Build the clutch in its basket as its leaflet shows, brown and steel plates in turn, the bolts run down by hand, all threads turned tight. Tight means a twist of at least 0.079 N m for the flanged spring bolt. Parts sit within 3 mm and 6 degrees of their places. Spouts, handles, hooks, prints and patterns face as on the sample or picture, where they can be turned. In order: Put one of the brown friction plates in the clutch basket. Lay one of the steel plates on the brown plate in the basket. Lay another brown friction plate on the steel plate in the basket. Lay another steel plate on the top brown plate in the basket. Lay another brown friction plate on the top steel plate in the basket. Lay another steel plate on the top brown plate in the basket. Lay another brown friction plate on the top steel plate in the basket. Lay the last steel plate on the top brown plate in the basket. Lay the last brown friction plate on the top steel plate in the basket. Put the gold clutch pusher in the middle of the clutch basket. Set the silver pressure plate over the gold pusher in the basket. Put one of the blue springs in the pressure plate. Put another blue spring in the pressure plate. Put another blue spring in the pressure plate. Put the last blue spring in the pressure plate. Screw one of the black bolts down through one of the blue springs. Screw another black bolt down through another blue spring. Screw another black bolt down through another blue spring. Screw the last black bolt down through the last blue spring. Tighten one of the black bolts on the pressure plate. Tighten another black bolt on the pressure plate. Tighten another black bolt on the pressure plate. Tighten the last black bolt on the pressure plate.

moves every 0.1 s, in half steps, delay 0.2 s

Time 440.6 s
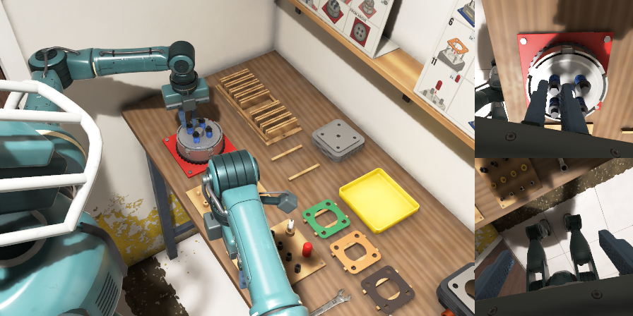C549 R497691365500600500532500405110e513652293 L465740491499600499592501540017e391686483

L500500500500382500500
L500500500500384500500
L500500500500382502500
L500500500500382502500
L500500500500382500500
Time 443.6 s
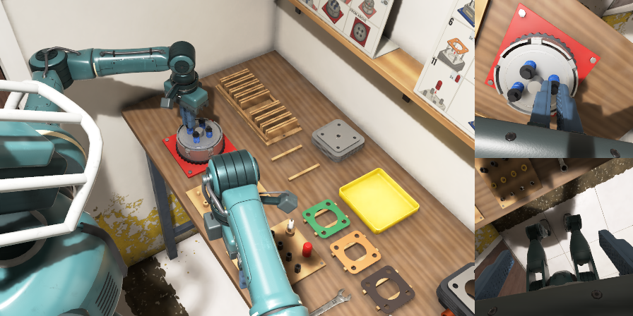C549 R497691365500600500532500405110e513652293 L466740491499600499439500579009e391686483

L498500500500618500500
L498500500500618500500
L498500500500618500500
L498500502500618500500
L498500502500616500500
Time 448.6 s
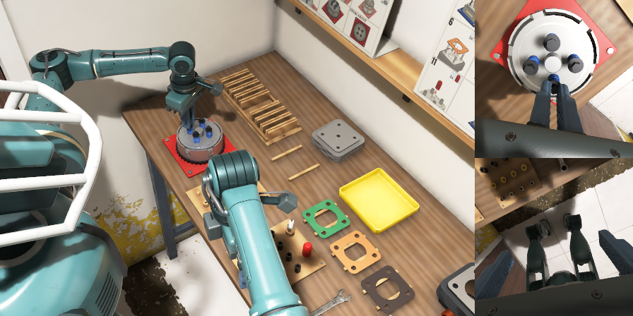C549 R497691365500600500532500405110e513652293 L465740491499600499451499413009e391687483

L500500500500592500500
L500500500498614500500
L500500500498618500500
L500500498500618500500
L500500498500618498500
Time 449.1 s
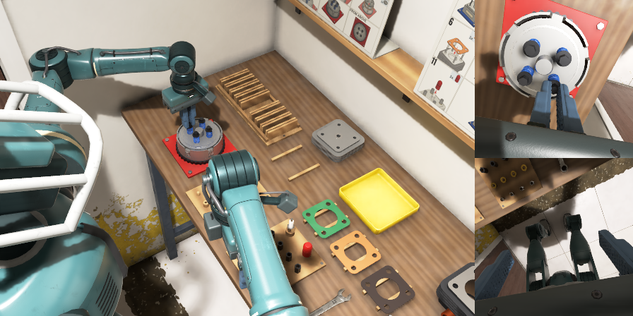C549 R497691365500600500532500405110e513652293 L465740491499600499408499462009e392686483

L500500498498618500500
L500500498498618500500
L498500500500618500500
L498500500500618500500
L498500500500616500500
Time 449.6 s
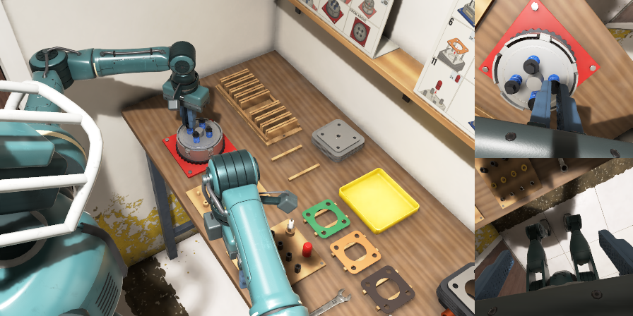C549 R497691365500600500532500405110e513652293 L466740491500600499424500564009e391686483

L498500500500616500500
L498500500500618500500
L498500500500618500500
L498500502500618500500
L498500502500618500500
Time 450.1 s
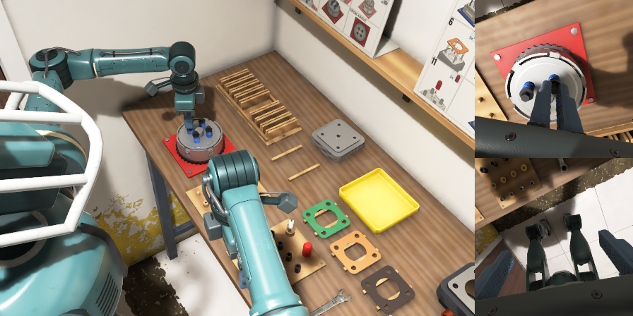C549 R497691365500600500532500405110e513652293 L466740491500600499511501599009e391686483

L498500502500618500500
L498500502500618500500
L498500502500616500500
L498500502500616500500
L500500502500618500500
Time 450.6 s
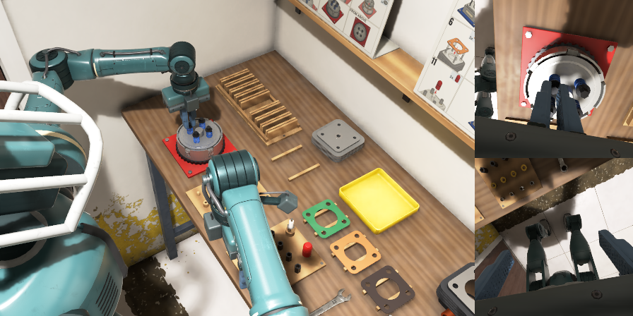C549 R497691364500600500532500405110e513652293 L466740491499600499593501536009e392686483

L500500502500618498500
L500500502500618498500
L500500502500610498500
L500500502500570500500
hold
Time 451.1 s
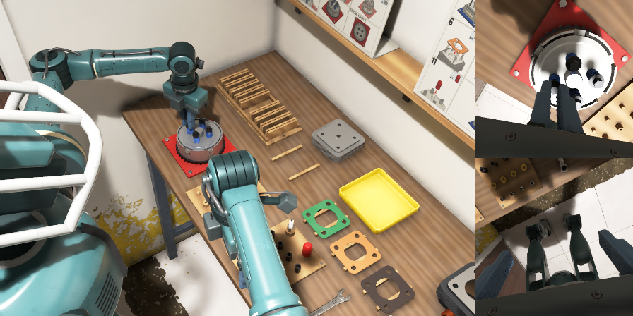C549 R497691364500600500532500405110e513652293 L465740491499600499575500434009e391687483

hold
hold
L502500502500500500510
L502500502500500500508
hold
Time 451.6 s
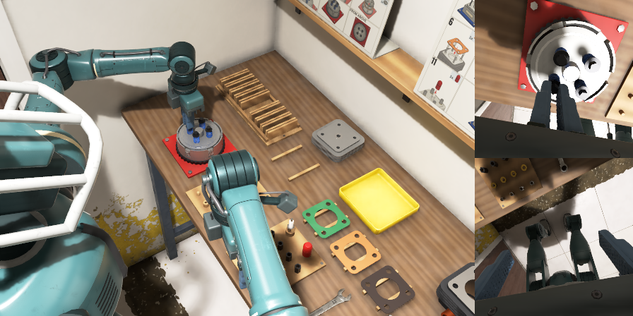C549 R497691364500600500532500405110e513652293 L465740491499600499551499414009e391687483

hold
L498500498500474500500
L500500498500430500500e498488502
L500500500500398500500
L500498502502388500500
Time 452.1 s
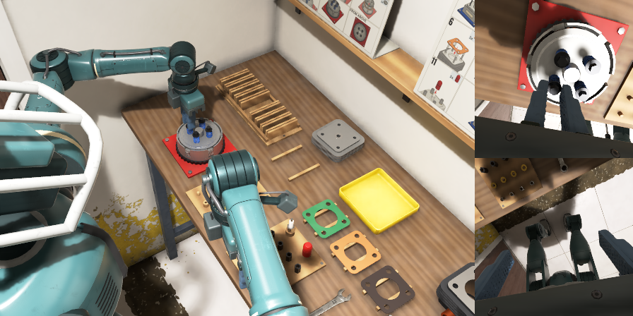C549 R497691365500600500532500405110e513652293 L465740491499600499557499418017e392687483

L498502500500388502500
L500500500500388500500
L500500500500388500500
L500500500500386500500
L500500500500386502500
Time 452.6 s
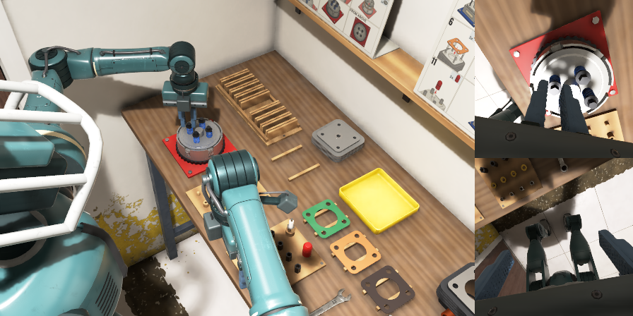C549 R497691365500600500532500405110e513652293 L465740491500600499599501514017e391685483

L500500500500388502500
L500500500500388502500
L500500500502386500500
L500500500502386500500
L500500500500388500500
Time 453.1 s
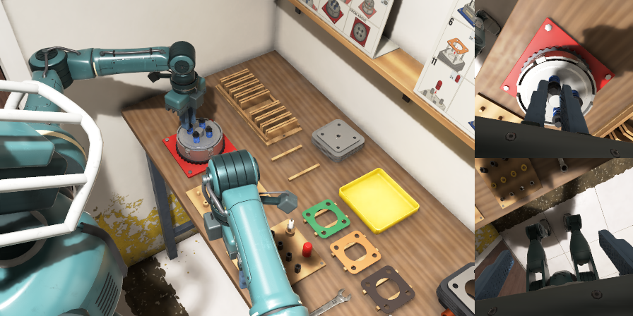C549 R497691365500600500532500405110e513652293 L465740491499600499537502593017e391686483

L500500500500388500500
L500500500500386500500
L500500500500386500500
L500500500500388500500
L500500500500388500500
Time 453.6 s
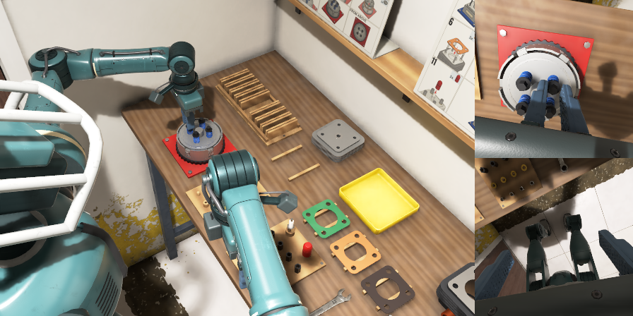C549 R497691365500600500532500405110e513652293 L465740491500600499447500585017e391686483

L502500500500388500500
L502500500500412500483
L500500500500456500500
hold
hold
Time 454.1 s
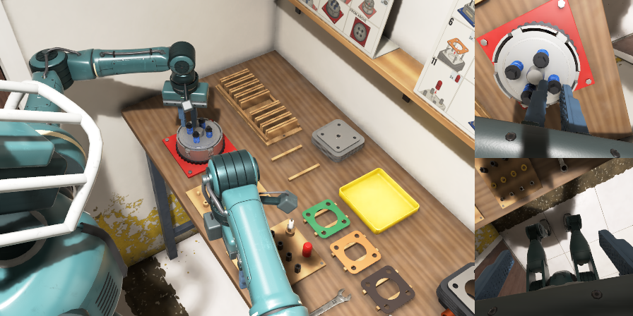C549 R497691365500600500532500405110e513652293 L466740491500600499400500503016e391687483

hold
hold
L500500500500522500500
L500500500500562500500
L500500500500592500500
L500500500500600500500
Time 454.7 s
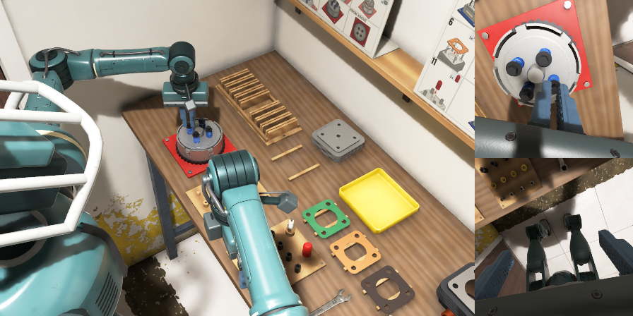C549 R497691365500600500532500405110e513652293 L466740491500600499400500504009e391686483

L498500500500602500500
L498500500500602500500
L498500500500602500500
L498500500500602500500
L498500500500602500500
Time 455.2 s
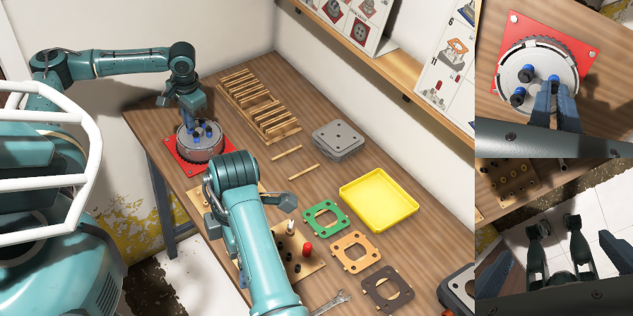C549 R497691365500600500532500405110e513652293 L466740491500600499449500586009e391687483

L498500500500602502500
L498500500500602502500
L498500502500602500500
L498500502500594500500e496494500
L498500502500580500500
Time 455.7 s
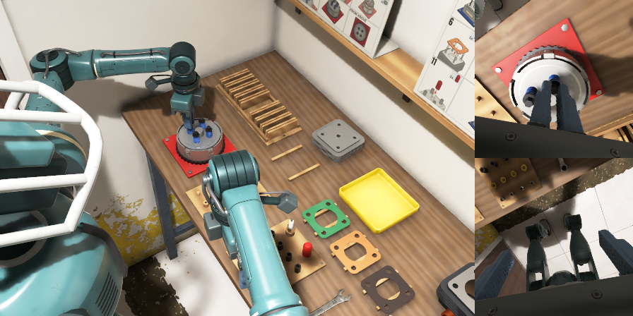C549 R497691365500600500532500405110e513652293 L466740491499600499532501595009e392687483

L498500502500562500500
L498500502500544500500
L498500502500526500500
hold
hold
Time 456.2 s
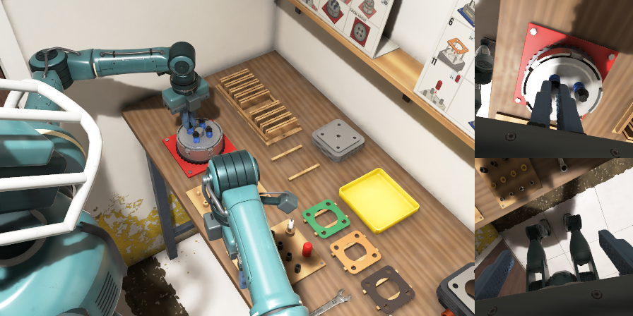C549 R497691364500600500532500405110e513652293 L466740491500600499583501555009e391686483

L500500502500500502510
L500500502500500502508
hold
hold
L500498498
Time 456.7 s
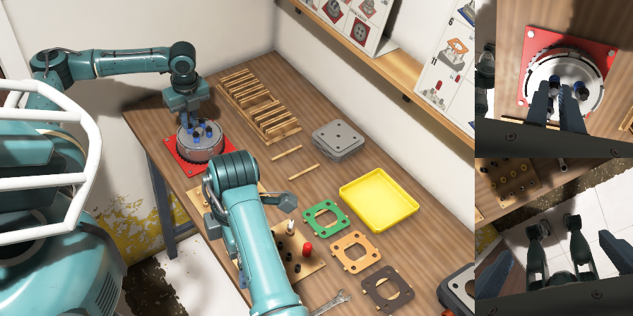C549 R497691365500600500532500405110e513652293 L466740491499600498586502552018e392687483

L500488498
L503478494
L514482477502498498500
L524494462502496498500
L524504460500494498500
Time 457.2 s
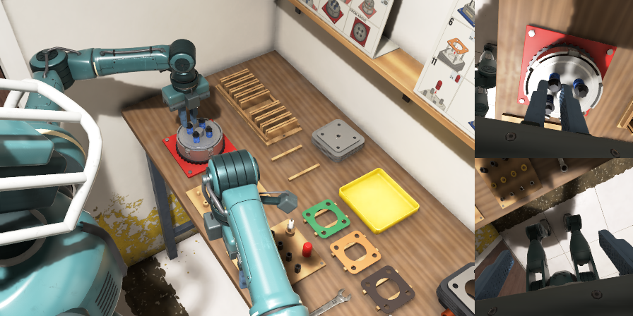C549 R497691365500600500532500405110e513652293 L466738491499600499586502552017e392686483

L519510470
L510516483
L503520494500500500483
L500514500
hold
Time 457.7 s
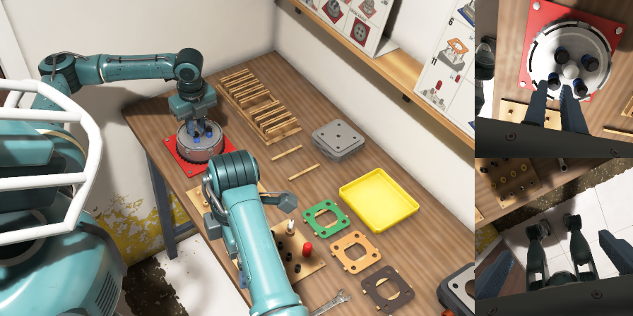C549 R497691365500600500532500405110e513652293 L471739483500600499584500554017e396690483

hold
L500502500500502500500
L500502500500520500500
L500502500500540500500
L500502500500540500500
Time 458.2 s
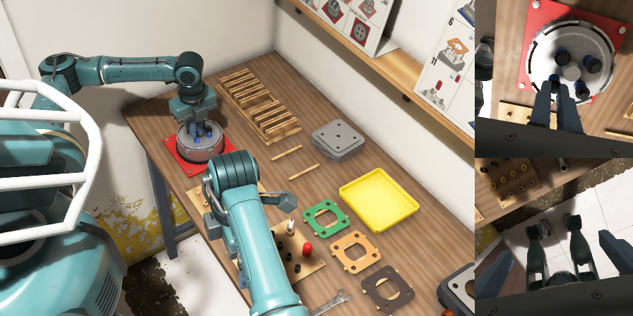C549 R497691364500600500532500405110e513652293 L471740483500600499585500552009e396690483

L500502500500528500500e498490502
L502502500500514500500
hold
hold
hold
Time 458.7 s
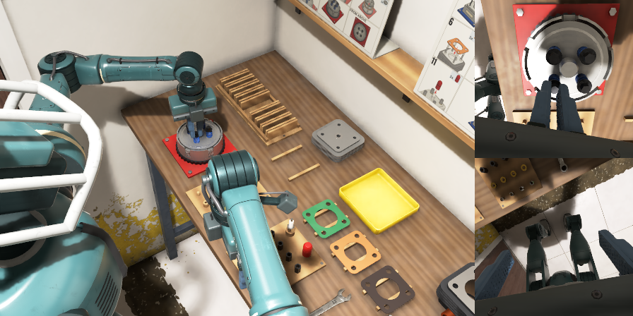C549 R497691364500600500532500405110e513652293 L471740482500600499595500530009e396689483

L502500502500524498500
L502500502500542498500
L502500502500532500500
hold
L502500500502504498500
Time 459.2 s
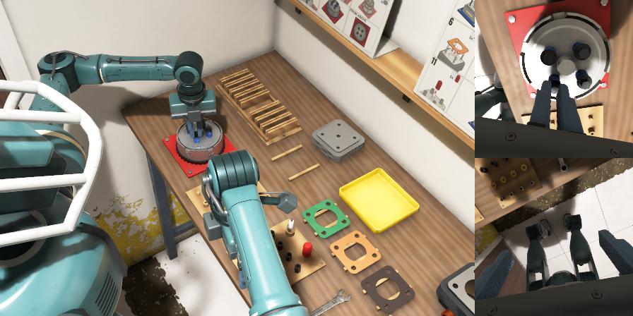C549 R497691364500600500532500405110e513652293 L471740482500600499599500512009e396689483

hold
hold
L502500500500510500500
L502500500500518500500
L502500500500514500500
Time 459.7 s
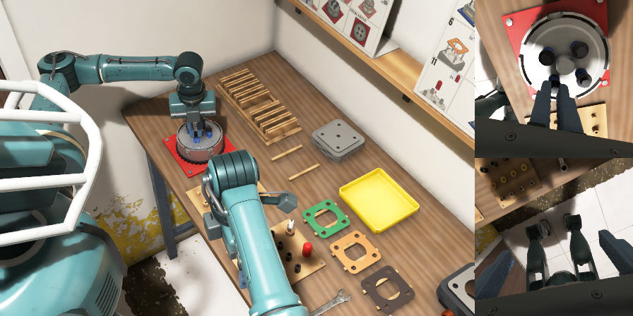C549 R497691365500600500532500405110e513652293 L470740482500600500600500507009e396689483

hold
hold
L502500502500502498510
L502500502500502498508
hold
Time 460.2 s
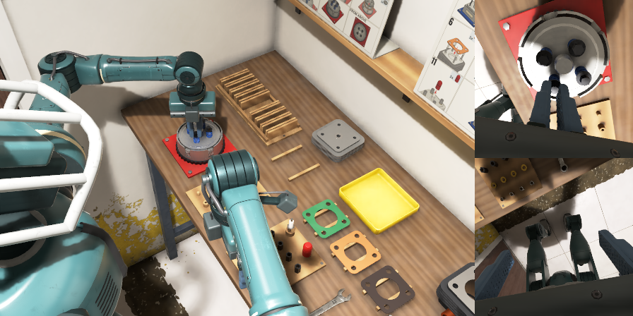C549 R497691365500600500532500405110e513652293 L470740482500600499600500501009e396689483

hold
L500498500
L502488502500502500500
L503476510500506500500
L507480535500518500500
L510492557500532500500
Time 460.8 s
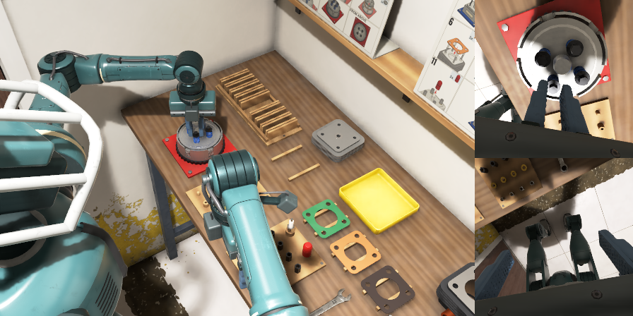C549 R497691365500600500532500405110e513652293 L471739483501600499600499499017e396688483

L512500560502534500500
L511506547502526500500
L505514527502516500500
L501520510500506500483
L500514500
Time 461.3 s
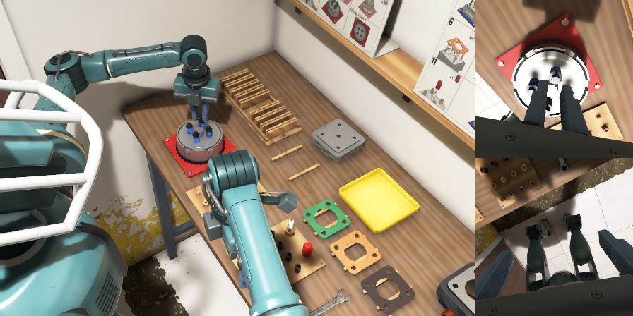C549 R497691365500600500532500405110e513652293 L473737495501600500597499477017e399690483

L500506500
hold
L498504500500504502500
L500504500502526502500
L500504500502548500500
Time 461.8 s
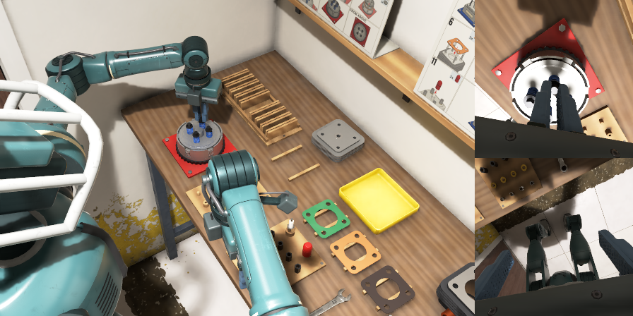C549 R497691364500600500532500405110e513652293 L474740496501600500597499474009e400691483

L498504500500548500500
L498504500500536500500
L498504500500520502500
hold
hold
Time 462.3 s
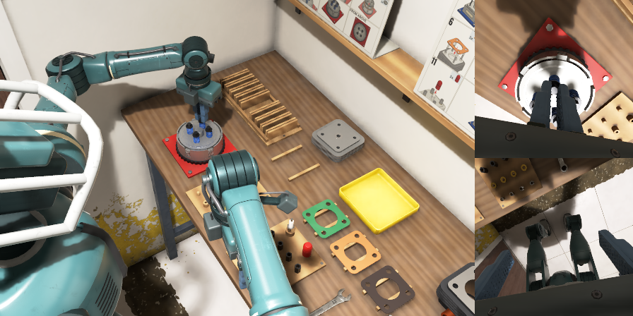C549 R497691364500600500532500405110e513652293 L474740496501600500583499444009e400691483

L500500500500500500500
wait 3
L500500500500500500510
L500500500500500500509
hold
hold
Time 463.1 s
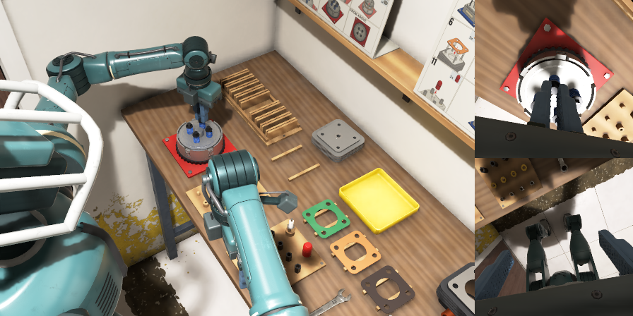C549 R497691365500600500532500405110e513652293 L474740496501600500582500443010e400691483

hold
L500490500500498500500
L500480498500494500500
L505482488500476500500
L512492479500456500500
L517498472500440500500
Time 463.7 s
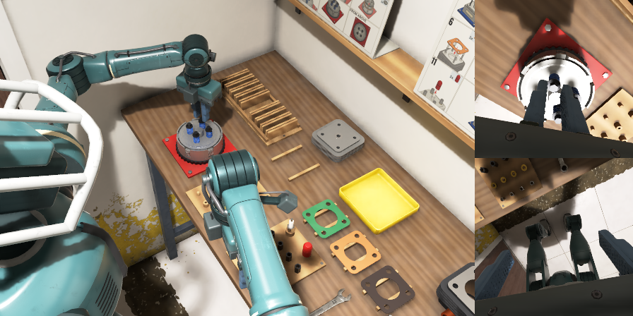C549 R497691365500600500532500405110e513652293 L474737496501600500584500446018e401691483

L519500470500434500500
L517502474500442500500
L512506481500456500500
L507514489500474500500
L502520496500488500482
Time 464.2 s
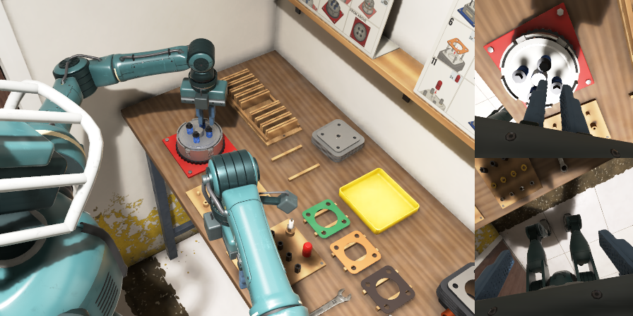C549 R497691365500600500532500405110e513652293 L478737489500600501600500495018e404693483

L500516500
L498508500
hold
L500504500500502502500
L500504500500512502500
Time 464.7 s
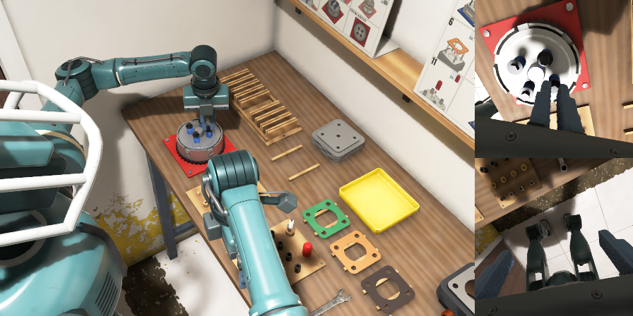C549 R497691364500600500532500405110e513652293 L479740488500600501600500504009e404694483

L500504500500522500500
L500504500500524500500
L500504500500520500500
L500504500500512500500
hold
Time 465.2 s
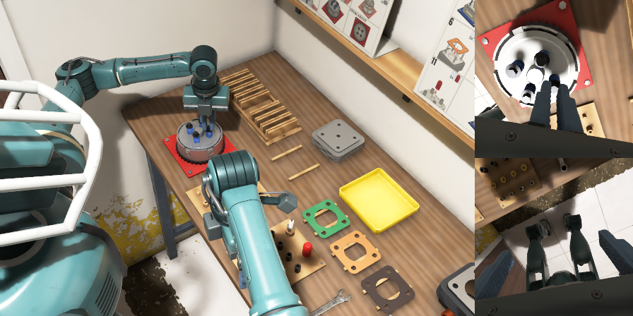C549 R497691364500600500532500405110e513652293 L479740488500600501600500492009e405694483

hold
L500504500500502500510
L500504500500502500508
hold
hold
L500494502
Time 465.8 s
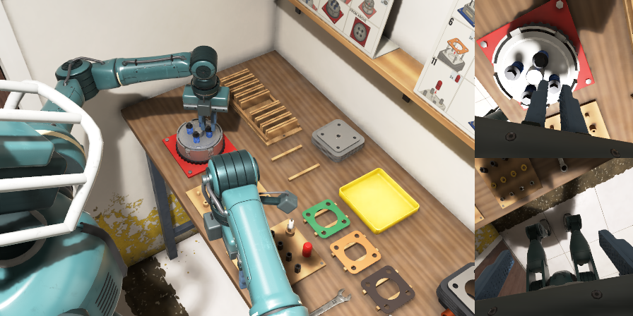C549 R497691365500600500532500405110e513652293 L479740488500600501599500489017e405694483

L498484502
L494478501498492500500
L483484504498474500500
L473494507500456500500
L465500509500442502500
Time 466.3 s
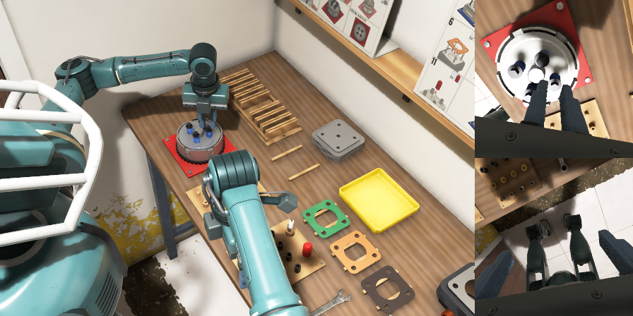C549 R497691365500600500532500405110e513652293 L478737488500600500600500490017e404693483

L461500510498436502500
L461500510498438500500
L467502507500448500500
L475506506500462500500
L485510505498476500500
